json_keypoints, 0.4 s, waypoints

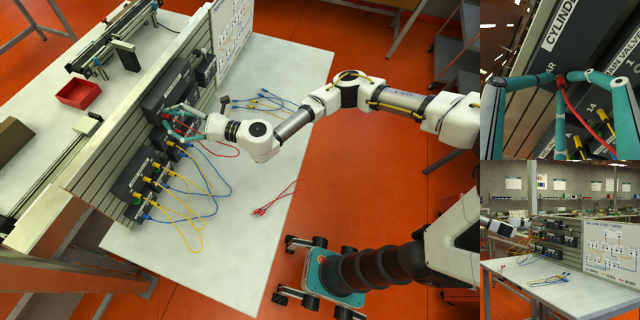R 823 -139 332, 99 -5 -13, -13 1 -99, 24, tips 0 -17 199, 16 10 199, -16 11 199. Base. Camera 477 242 899, 14 -47 -87, -95 -31 2
{"arm": {"points": [703.9, -133.2, 348.6, 825.6, -139.2, 354.4, 819.7, -139.0, 310.5], "thumb": [0.0, -17.2, 198.8], "index": [16.4, 9.7, 198.8], "middle": [-16.2, 10.6, 198.6]}, "base": [0.0, 0.0, 0.000]}

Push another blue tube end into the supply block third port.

{"arm": {"points": [696.3, -133.0, 351.6, 818.7, -139.1, 362.6, 811.3, -138.8, 308.4], "thumb": [0.0, -23.4, 199.2], "index": [20.8, 12.4, 199.8], "middle": [-20.7, 11.8, 199.6]}, "base": [0.1, 0.0, 0.000]}
